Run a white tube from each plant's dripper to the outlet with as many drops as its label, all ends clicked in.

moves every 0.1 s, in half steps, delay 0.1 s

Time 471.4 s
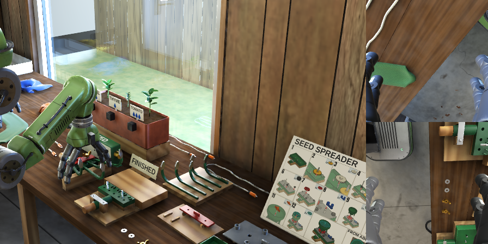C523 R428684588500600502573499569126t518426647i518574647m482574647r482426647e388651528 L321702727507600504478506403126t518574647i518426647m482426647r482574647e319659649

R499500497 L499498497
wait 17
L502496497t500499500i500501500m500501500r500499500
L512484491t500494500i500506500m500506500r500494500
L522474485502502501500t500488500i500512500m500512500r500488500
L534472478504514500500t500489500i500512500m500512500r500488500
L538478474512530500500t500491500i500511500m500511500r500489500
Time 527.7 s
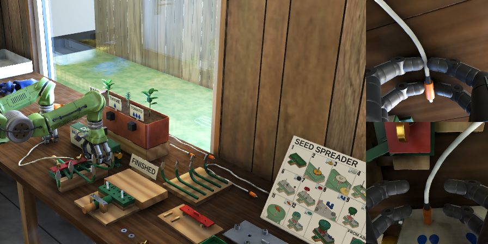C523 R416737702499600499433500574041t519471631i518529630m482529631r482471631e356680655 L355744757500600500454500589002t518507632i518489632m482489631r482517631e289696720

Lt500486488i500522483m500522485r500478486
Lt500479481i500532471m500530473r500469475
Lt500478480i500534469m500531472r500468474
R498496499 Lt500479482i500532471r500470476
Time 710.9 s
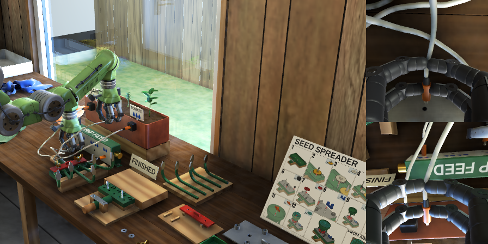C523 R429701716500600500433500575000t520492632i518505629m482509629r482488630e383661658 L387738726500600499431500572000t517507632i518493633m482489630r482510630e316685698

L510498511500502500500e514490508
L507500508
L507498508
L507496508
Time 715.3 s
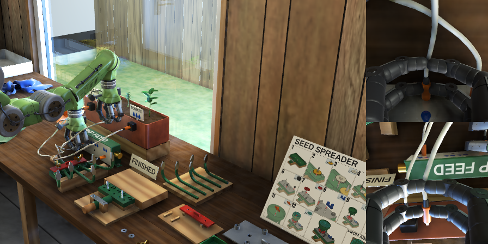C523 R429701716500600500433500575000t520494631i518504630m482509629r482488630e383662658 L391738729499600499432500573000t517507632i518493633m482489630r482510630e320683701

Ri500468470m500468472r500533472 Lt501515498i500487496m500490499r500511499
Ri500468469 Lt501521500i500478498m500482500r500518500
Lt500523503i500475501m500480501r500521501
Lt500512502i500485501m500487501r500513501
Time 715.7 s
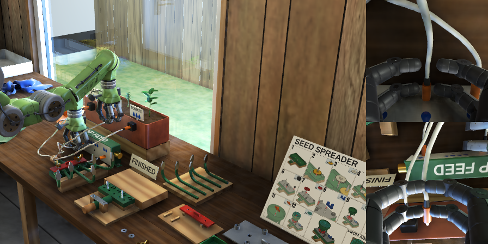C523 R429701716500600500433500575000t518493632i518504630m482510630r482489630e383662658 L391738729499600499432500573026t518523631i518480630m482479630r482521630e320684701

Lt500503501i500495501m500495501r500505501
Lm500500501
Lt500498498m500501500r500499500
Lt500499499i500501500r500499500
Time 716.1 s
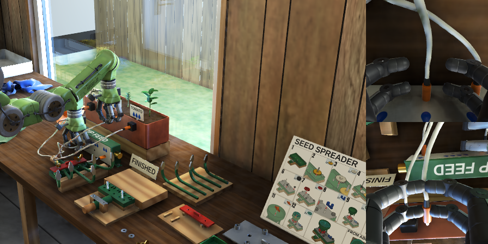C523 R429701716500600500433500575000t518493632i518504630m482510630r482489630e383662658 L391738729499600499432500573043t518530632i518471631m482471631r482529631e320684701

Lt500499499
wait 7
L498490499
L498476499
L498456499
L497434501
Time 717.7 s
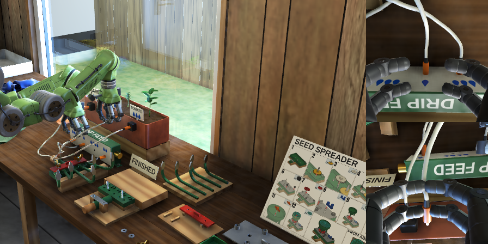C523 R429701716500600500433500575000t518493632i518504630m482510630r482489630e383662658 L391720730503600502432501573041t518529631i518471631m482471630r482529631e320678700

R477498519e495494513 L493410508523500469500
R469498526500500500500e493490517 L493412517523500469500
R461500535499500502500e486488520 L492420530523500469500
R454502543 L490428545523500469500
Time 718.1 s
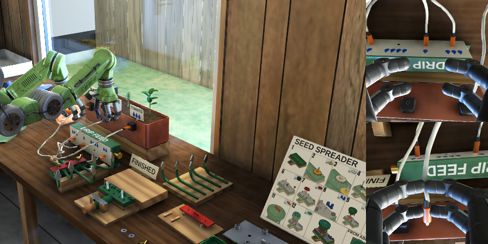C523 R425701719500600500433500575000t518493632i518504630m482510630r482489630e381661660 L391700732524596517432504574041t518529631i518471631m482471630r482529631e313679697

R449508547499500502500 L488440560521500468500e469516505
R449514547 L486454571522500466500
R456520539 L485472573523500469500
R465524528 L485488570521500473500
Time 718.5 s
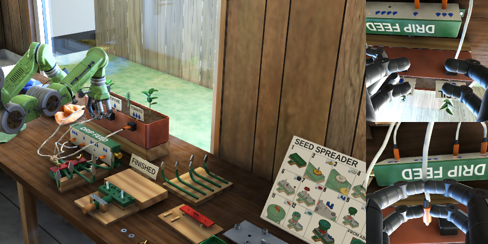C523 R415703729499600499433500575000t518493632i518504630m482510630r482489630e378660665 L389687745546584531434509575041t518529631i518471631m482471630r482529631e307683698

R477526516500500500500 L489496554515500479500
R489524507t501523479 L493498535511498485500
R497518501 L496498519507498492500
R499508497502500501500
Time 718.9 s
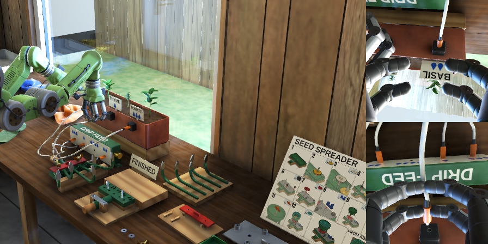C523 R410708734499600498433501575000t517493632i518504630m482510630r482489630e376663668 L387685757558571539435511576041t518529631i518471631m482471630r482529631e301689699

Rt501523478 L498500499501500498500
Rr500533471
Rm500467471
hold
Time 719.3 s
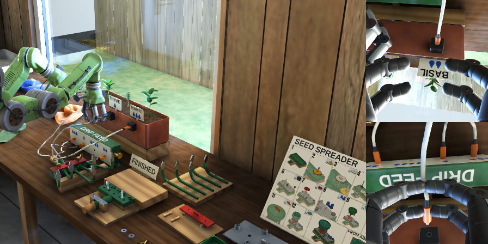C523 R410709734498600499433500575000t518493632i518504630m482510630r482489630e376664668 L387685758559570540435511575041t518529631i518471631m482471630r482529631e300689699

L499498497
Rt501524477
hold
Rt501524478
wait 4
Ri500467468
hold
hold
hold
Rr500534471
hold
hold
hold
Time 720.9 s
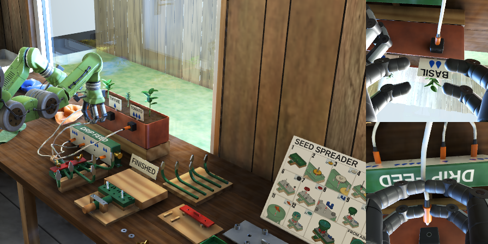C523 R410709734498600499433500575000t518493632i518504631m482510630r482489630e376664668 L387685758559570540435511575041t518529631i518471631m482471630r482529631e300689699

Ri500467467
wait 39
Rt500524477
hold
hold
hold
hold
hold
hold
hold
hold
hold
hold
hold
hold
hold
hold
hold
hold
hold
hold
hold
hold
hold
R501498498
R508498507500498500500
R517498515499494502500
R519496516
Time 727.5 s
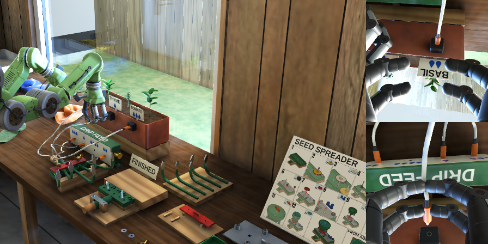C523 R410709735498600498433500574000t518493632i518505631m482510630r482489630e376663669 L387685758559570540435511575041t518529631i518471631m482471630r482529631e300689699

R515498511
R509498508
R508498507
R509496508
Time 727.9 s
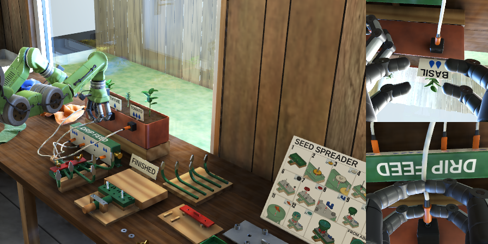C523 R414709738497600498432500573000t518493632i518505631m482510630r482489630e379660672 L387685758559570540435511575041t518529631i518471631m482471630r482529631e300689699

R509496508
R513496510
R515498511
R518496513
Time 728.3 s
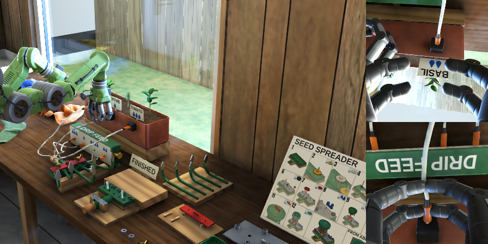C523 R415709739497600498432500573000t518493632i518505631m482510630r482490630e380658674 L387685758559570540435511576041t518529631i518471631m482471630r482529631e300689699

R519496516
hold
hold
hold
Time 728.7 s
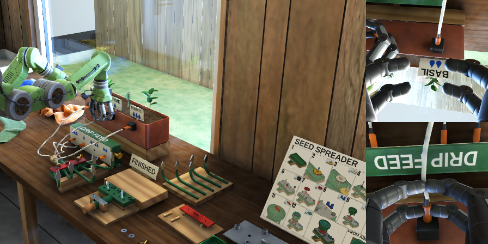C523 R416710740497600498432499573000t518493632i518505631m482510630r482490630e381657675 L387685757559570541435511576041t518529631i518471631m482471630r482529631e301689699

hold
R509494505
R504494500
R499496497
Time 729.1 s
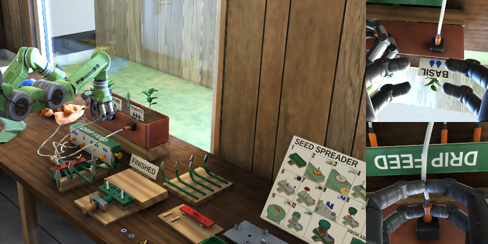C523 R416710740497600498432499573000t518493632i518505631m482510630r482490630e381658675 L387685757559570541435511576041t518529631i518471631m482471630r482529631e301689699

R494496494
R494496494
R494496494
hold
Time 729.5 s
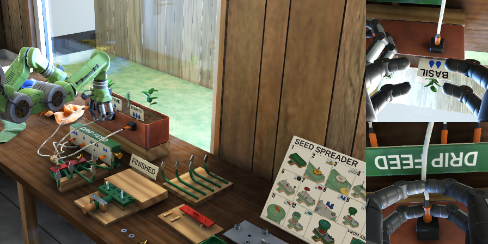C523 R416710740498600498432500573000t518493632i518505631m482510630r482490630e380659673 L388685758559570540435511575041t518529631i518471631m482471630r482529631e301689699

hold
R498496496
hold
hold
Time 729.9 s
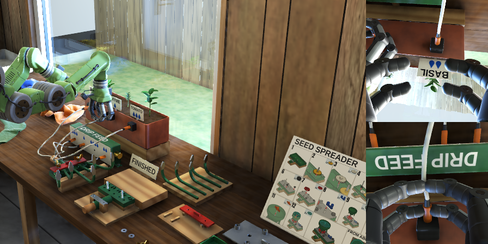C523 R416709740497600498431500573000t518493632i518505631m482510630r482490630e380659673 L387685758559570540435511575041t518529631i518471631m482471630r482529631e300689699

Rm500466470
Rt501522479i500469469m500468472r500532472
R494496494t501510489i500484485m500482486r500518486
Rt500490498i500509497m500505498r500495498
Rt500479500i500524500m500518500r500482500
Rt500477501i500527501m500520500r500480500
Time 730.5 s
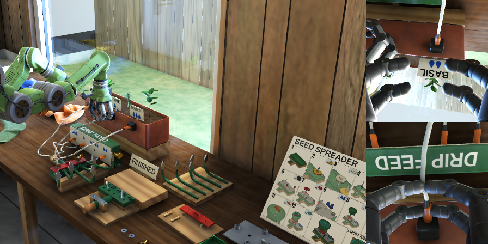C523 R416709739497600498432500573000t518489630i518506628m482512629r482487629e380659673 L387685758559570540435511575041t518529631i518471631m482471630r482529631e300689699

Rt500479501i500520502r500482501
Rt500482501i500508500m500506500r500493500
Rt500492501i500501500r500499500
Rt500503500r500502500
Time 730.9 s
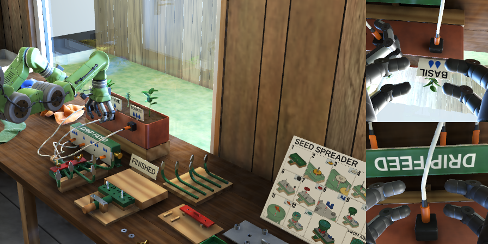C523 R415709739498600498432500573049t518465631i518529630m482529630r482469630e380659673 L387685758559570540435511575041t518529631i518471631m482471630r482529631e300689699

Rt500507499
Rt500506499
hold
R498498496
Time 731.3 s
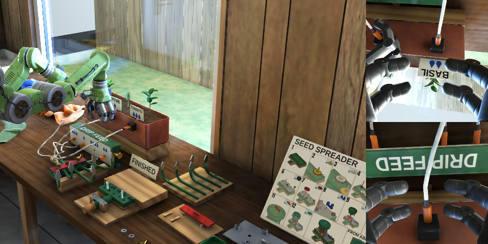C523 R415709739497600498432500573042t518471630i518529630m482529630r482471630e380659673 L387685758559570540435511575041t518529631i518471631m482471630r482529631e300689699

hold
hold
hold
hold
hold
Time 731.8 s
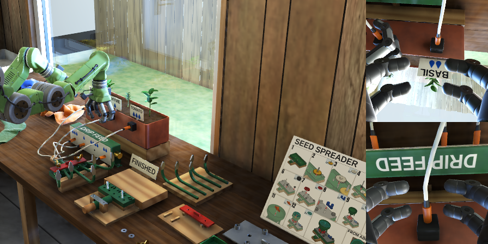C523 R415709739497600498432500573042t518471630i518529630m482529630r482471630e380659673 L387685758559570540435511575041t518529631i518471631m482471630r482529631e300689699

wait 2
R499492497
R499480497
R500462496
R501442494
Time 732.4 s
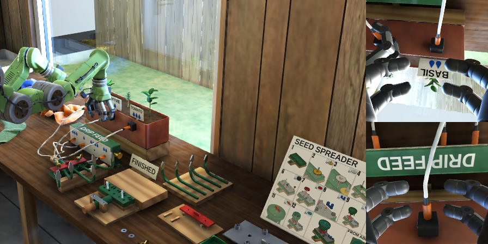C523 R415707739497600498432500573042t518471630i518529630m482529630r482471630e380658673 L387685758559570540435511575041t518529631i518471631m482471630r482529631e300689699

R504428489502500497500
R505426484511500490500
R508434479519500483500
R510444476526500478500
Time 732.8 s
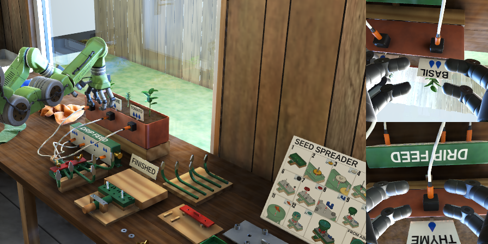C523 R416693737502600504431499573042t518471630i518529630m482529630r482471630e380653671 L387685758559570540435511575041t518529631i518471631m482471630r482529631e300689699

R513452470530500476500
R515458467530500476500
R518464464529500475500
R520470461529500475500
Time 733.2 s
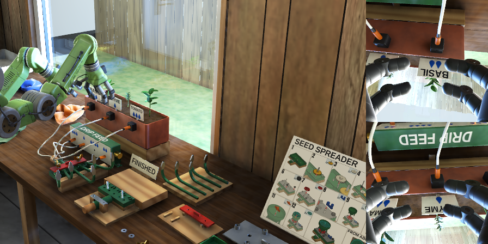C523 R419683733518596523431496572042t518471630i518529630m482529630r482471630e375663661 L387685758559570540435511576041t518529631i518471631m482471630r482529631e300689699

R523476456530500476500
R525484452530500476500
R527490453529500475500
R525494457528502477500
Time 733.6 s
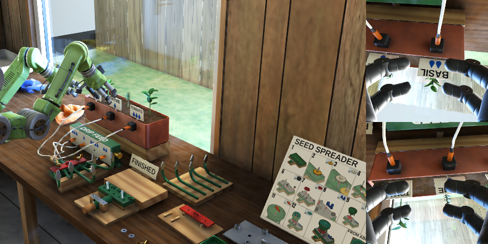C523 R425678724534584542430493571042t518471630i518529630m482529630r482471630e371676649 L387685758559570540435511576041t518529631i518471631m482471630r482529631e300689699

R520498461524502479500
R514500471518500485500
R511500481512500491500
hold
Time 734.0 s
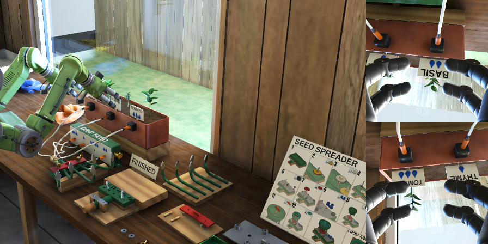C523 R430677717546569556429490570042t518471630i518529630m482529630r482471630e367686638 L387685758559570540435511576041t518529631i518471631m482471630r482529631e300689699

R499500497502500497500
R498498499501500498500
hold
hold
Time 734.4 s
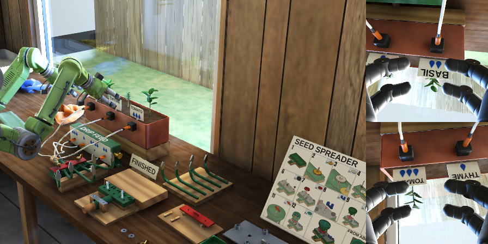C523 R431677716547567558429490570042t518471630i518529630m482529630r482471630e366688636 L387685758559570540435511575041t518529631i518471631m482471630r482529631e300689699

hold
hold
hold
hold
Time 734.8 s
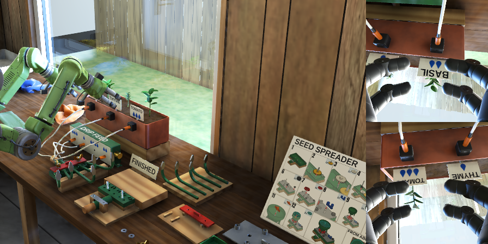C523 R431677716547567557429490570042t518471630i518529630m482529630r482471630e366688636 L387685758559570540435511575041t518529631i518471631m482471630r482529631e300689699

hold
hold
hold
hold
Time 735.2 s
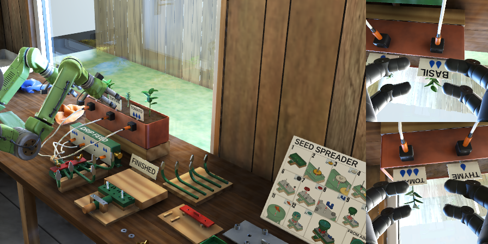C523 R431677716547567557429490570042t518471630i518529630m482529630r482471630e366688636 L387685758559570540435511575041t518529631i518471631m482471630r482529631e300689699

done
